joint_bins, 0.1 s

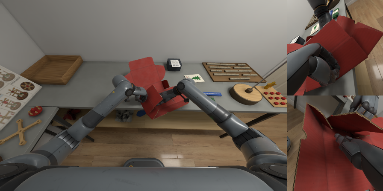R joints 24 45 -32 101 78 -71 -47, 516 -156 774, -3 -1 -100, 14 99 -2, 28, tips 59 103 74, 33 142 97, 6 152 102, -22 144 97. L joints 24 27 -35 112 49 -75 -15, 505 15 829, 0 0 -100, -39 92 0, 0, tips 18 -43 119, 24 -54 123, 6 -57 121, -14 -59 121. Torso joints 621. Base. Head 0 52. Camera 121 -2 1370, 63 0 -78, 0 -100 0

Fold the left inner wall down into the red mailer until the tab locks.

128 128 128 128 128 128 128 33 128 128 128 128 128 128 128 128 128 128 128 128 125 129 130 130 129 131 125 22 128 131 129 128 127 129 128 128 128 128 128 128 128 128 128 128 128 128
